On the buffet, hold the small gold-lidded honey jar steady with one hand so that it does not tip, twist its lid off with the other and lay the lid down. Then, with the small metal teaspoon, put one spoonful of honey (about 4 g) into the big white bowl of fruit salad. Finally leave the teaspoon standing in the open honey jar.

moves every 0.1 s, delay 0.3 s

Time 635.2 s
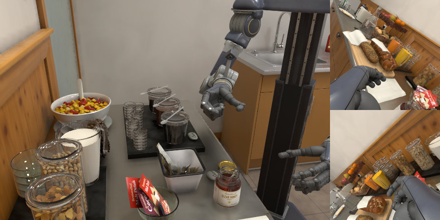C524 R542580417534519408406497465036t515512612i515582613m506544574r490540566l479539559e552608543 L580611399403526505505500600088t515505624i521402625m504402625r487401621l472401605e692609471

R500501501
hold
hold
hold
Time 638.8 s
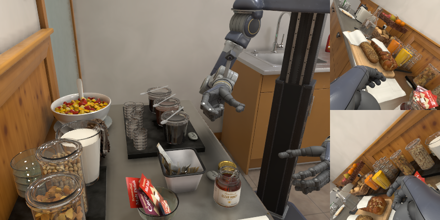C524 R542580417534519408406497465036t515512612i515582613m506544574r490540566l479539559e552608543 L580611399403526505505500600088t515505624i521402625m504402625r487401621l472401605e692609471

hold
hold
hold
hold
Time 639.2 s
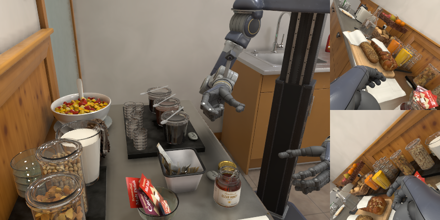C524 R542580417534519408406497465036t515512612i515582613m506544574r490540566l479539559e552608543 L580611399403526505505500600088t515505624i521402625m504402625r487401621l472401605e692609471

hold
hold
hold
hold
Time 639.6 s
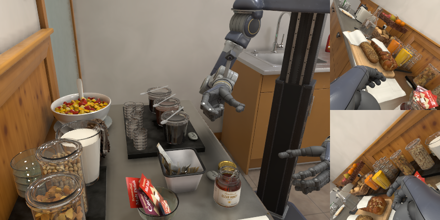C524 R542580417534519408406497465036t515512612i515582613m506544574r490540566l479539559e552608543 L580611399403526505505500600088t515505624i521402625m504402625r487401621l472401605e692609471

hold
hold
hold
hold
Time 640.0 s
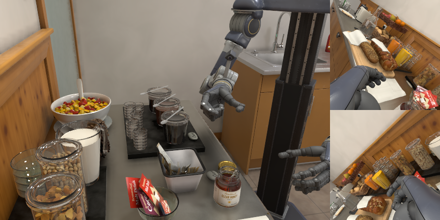C524 R542580417534519408406497465036t515512612i515582613m506544574r490540566l479539559e552608543 L580611399403526505505500600088t515505624i521402625m504402625r487401621l472401605e692609471

hold
hold
hold
hold
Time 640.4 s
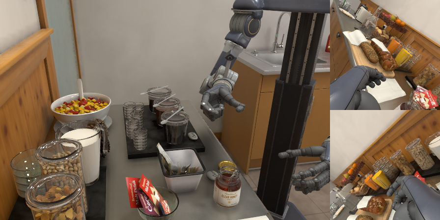C524 R542580417534519408406497465036t515512612i515582613m506544574r490540566l479539559e552608543 L580611399403526505505500600088t515505624i521402625m504402625r487401621l472401605e692609471

hold
hold
hold
hold
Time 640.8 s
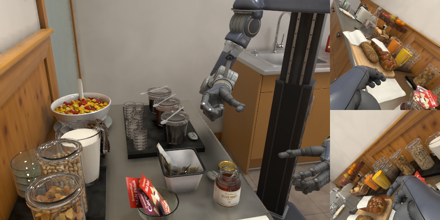C524 R542580417534519408406497465036t515512612i515582613m506544574r490540566l479539559e552608543 L580611399403526505505500600088t515505624i521402625m504402625r487401621l472401605e692609471

done
